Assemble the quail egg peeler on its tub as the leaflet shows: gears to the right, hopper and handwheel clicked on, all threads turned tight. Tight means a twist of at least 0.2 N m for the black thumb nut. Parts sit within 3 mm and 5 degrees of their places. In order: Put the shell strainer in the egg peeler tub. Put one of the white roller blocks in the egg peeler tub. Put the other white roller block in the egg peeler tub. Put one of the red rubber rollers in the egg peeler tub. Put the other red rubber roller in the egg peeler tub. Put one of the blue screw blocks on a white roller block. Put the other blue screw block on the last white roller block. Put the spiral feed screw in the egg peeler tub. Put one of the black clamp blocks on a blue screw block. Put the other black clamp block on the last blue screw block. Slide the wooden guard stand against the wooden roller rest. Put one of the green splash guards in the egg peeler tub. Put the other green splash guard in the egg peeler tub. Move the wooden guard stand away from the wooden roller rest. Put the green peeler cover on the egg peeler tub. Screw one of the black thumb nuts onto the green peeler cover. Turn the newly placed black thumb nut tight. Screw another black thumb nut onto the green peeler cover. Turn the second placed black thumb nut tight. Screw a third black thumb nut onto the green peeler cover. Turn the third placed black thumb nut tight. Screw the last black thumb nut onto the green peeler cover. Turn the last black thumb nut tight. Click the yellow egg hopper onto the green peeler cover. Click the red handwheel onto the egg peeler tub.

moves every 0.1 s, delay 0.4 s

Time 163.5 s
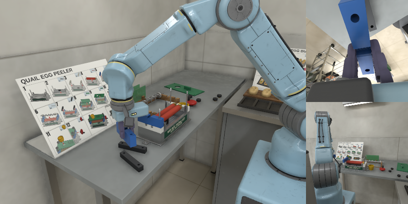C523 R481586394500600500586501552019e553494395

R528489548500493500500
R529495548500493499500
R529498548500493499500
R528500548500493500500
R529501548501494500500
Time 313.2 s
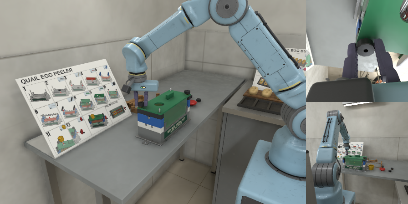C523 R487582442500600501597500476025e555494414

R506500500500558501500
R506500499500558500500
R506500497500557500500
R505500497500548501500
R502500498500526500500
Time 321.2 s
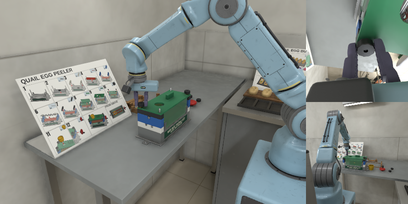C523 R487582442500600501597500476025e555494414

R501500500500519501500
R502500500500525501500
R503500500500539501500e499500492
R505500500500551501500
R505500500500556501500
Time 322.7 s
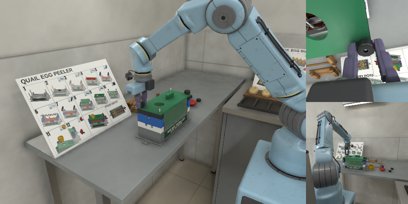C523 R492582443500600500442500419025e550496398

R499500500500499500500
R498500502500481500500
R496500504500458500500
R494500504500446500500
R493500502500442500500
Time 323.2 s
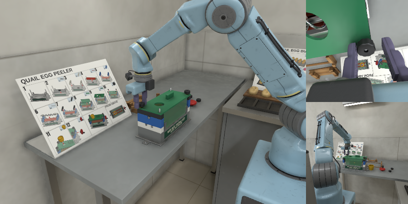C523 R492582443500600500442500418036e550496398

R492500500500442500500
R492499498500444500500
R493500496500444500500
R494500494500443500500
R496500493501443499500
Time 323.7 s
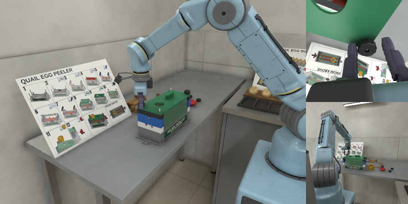C523 R490582445500600500512500401036e552495406

R498500493501443499500
R499500492500442500500
R501500492500443500500
R502500492500444499500
R503500493500444499500
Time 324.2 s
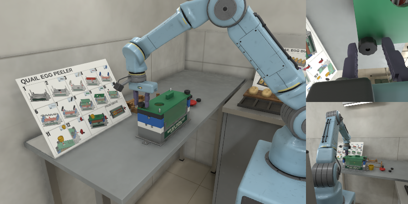C523 R487582442500600500593500462036e554494414

R505500495500443500500
R507500495500442500500e511497516
R508500496501442500500
R507500499501443500500
R508500500500444500500
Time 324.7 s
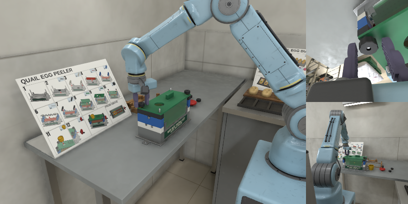C523 R487582438500600500577500564036e558493420

R508500502500446499500
R507501503500447499500
R506501504500447500500
R505500506500446500500
R504500507500446500500
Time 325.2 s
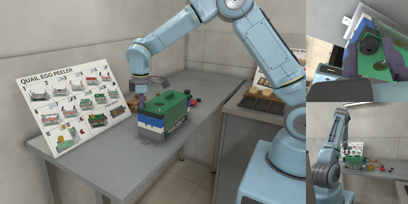C523 R491582437500600500480500598036e563492428

R502500507500446500500
R501500507500447499500
R499500507500448499500
R496501505500449500500
R495500504500454500464
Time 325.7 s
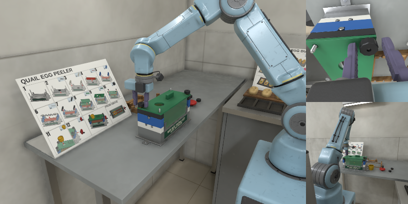C523 R494582439500600500406500534036e567493436

R496500503500472500500
hold
R499500499500499500500
hold
hold
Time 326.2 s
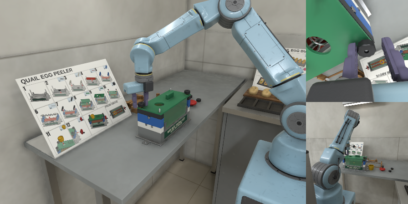C523 R493582443500600500418500443033e568497445

hold
hold
R500500497500522500500e500498497
R501500495500544501500
R501500494500552501500
R500500494500552501500
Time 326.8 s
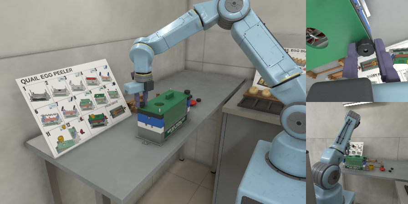C523 R493582443500600500423500436025e568497445

R499500494500553501500
R498500494500554501500
R497500495500554501500
R497500495500554501500
R496500496500555501500
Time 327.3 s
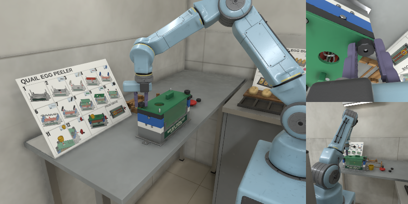C523 R493582441500600500400500501025e567495440

R496500497500555501500
R495500498500555501500
R495499499500556500500
R495499500500557500500
R496499501500557500500
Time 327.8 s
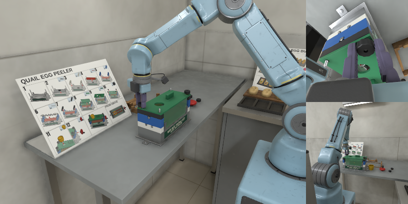C523 R492582438500600500449500586025e564493431

R496499502500558500500
R497499503500558500500
R498499503500552500500
R501500499500495500500
hold
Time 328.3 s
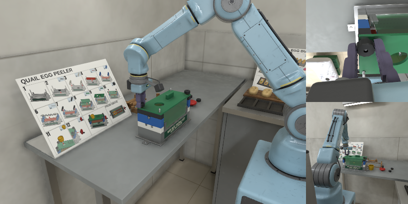C523 R488582438500600500549500587025e560493423

hold
hold
hold
R500499500500509500500
R500499500500519500500
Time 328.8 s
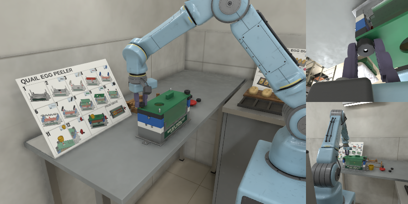C523 R488583439500600500579500561025e558493420

R500499501500523500500
R500499501499524500500
R500499501499524500500
R500499501500524500500
R501499501500524500500
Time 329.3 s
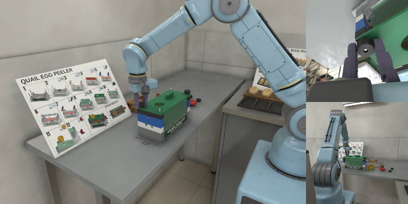C523 R487583440500600500586500551025e558493419

R501499501500523500500
R501499501499518500500
R501499500499513500500
R501499500500510500500
R501499500500509500500
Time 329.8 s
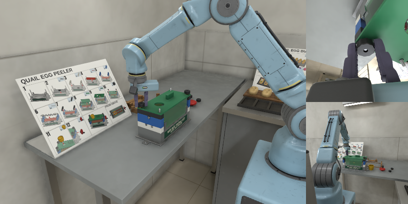C523 R487583441500600500599500511025e556494416

R501499500500509500500
R501499500500510500500
R501499500500510500500
R501499500500510500500
R501499500499510500500
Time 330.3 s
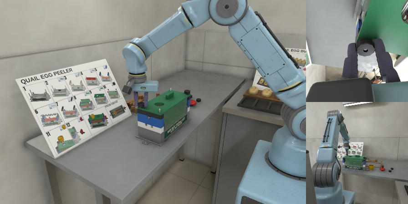C523 R487583441500600500599500489025e555494415

R501499500499509500500
R501499500500510500500
R502499501500509500500
R502499500500506500500
hold
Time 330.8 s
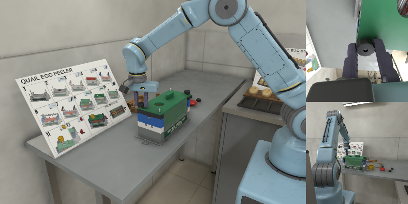C523 R487583442500600500597500474025e555494414

hold
R501500500500500500500
hold
hold
hold
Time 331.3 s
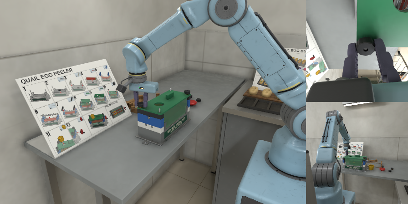C523 R487583442500600500594500465025e555494413

R501500500500500500510
R501500500500500500508
hold
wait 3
R501491500500501500500
R501483502
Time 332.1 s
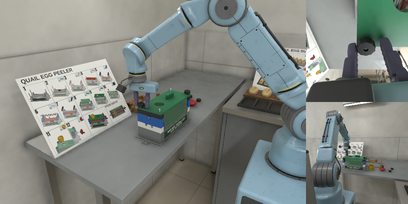C523 R487583442500600500594500465033e555494413

R507481508500499499500
R514484517500496499500
R523489528500493500500
R532493536500490500500
R536494541500489500500
R537495543500489499500
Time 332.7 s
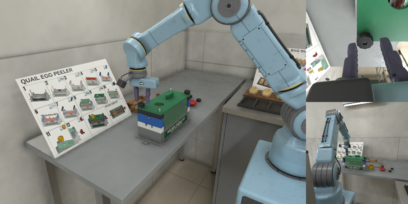C523 R488577443500600500593500464033e557492413

R538496544500488499500
R538497543500488500500
R537498542500489500500
R538500543500489499500
R538502544500489499500
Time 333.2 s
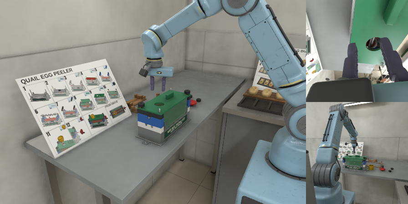C523 R504573463500600500598500481033e567487422

R537504543500489500500
R536509541500488500500
R536515541501488500500
R535521541501488500500
R533526538500488500500
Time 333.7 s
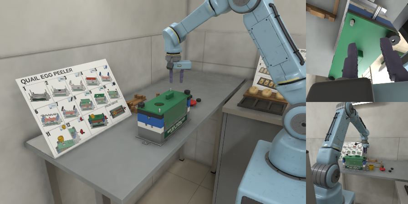C523 R525572487500600500600500503033e576486433

R531531535500488500500
R529535534500489500500
R527534532501490499500
R524531528501490499500
R518523520500493500500
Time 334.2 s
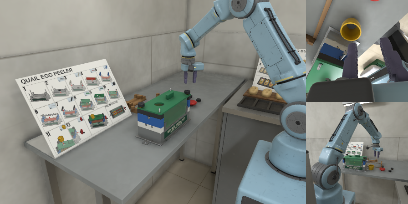C523 R544582509500600500597500526033e581491448

R512516514500496500500
R506508506501498500500
hold
R500499500
R500499500500500500500
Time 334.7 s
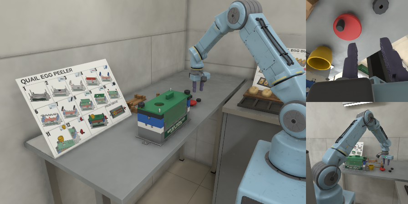C523 R557599525500600499590500544033e585501463

R500500500
R500501501
R501505505
R503511510
R505517514
R505521514
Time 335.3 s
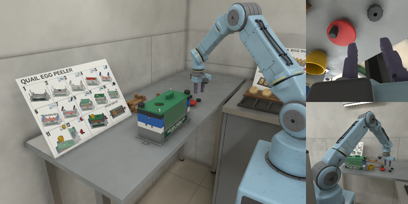C523 R559600527500600500589500545033e586502465

R503520510
R502519506500501500500
R501515503
R501513501
R501507500
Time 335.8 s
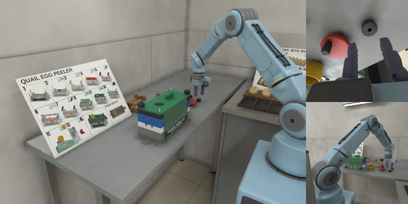C523 R560607532500600500589500545033e586508470

R501502501
R501500501
hold
R500500499500500500466
R500500500
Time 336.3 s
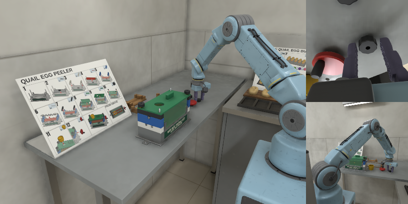C523 R561615534500600500590500545033e585513474

R500500500
hold
hold
hold
hold
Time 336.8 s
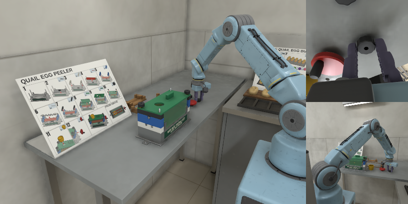C523 R561615534500600500590500545026e585513474

hold
R500490500500499500500
R499480498500497500500
R497472492500491500500
R493470486500483500500
R490469480500475500500
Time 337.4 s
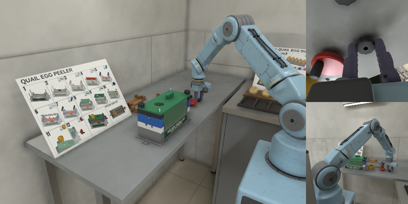C523 R561615534500600500589500545025e585513474

R488469476499470500500
R488468474499468500500
R488468474500468500500
R488469474500468499500
R487469474500467499500
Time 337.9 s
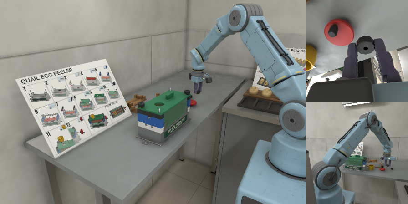C523 R558599527500600500572500570025e588503467

R487469474500467500500
R488471473500468500500
R486475471499468500500
R485480469499467500500
R484487467500467500500
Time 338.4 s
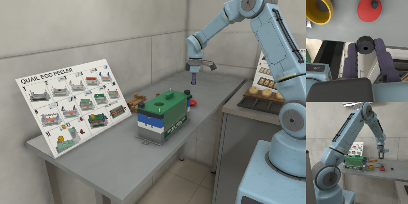C523 R551582513500600500518500598025e593492455

R483493465500468500500
R481497462500468500500
R481499462500467500500
R481500462500468500500e501496492
R481500462499468500500
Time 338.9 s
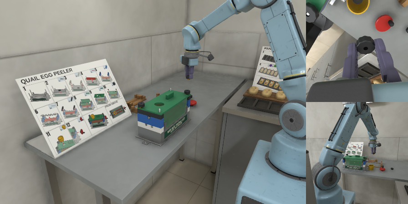C523 R544571496500600500458500591025e596484444

R481501461499468500500
R481501461500468500500
R482501461500467500500
R482502462500468500500
R481503462500468500500
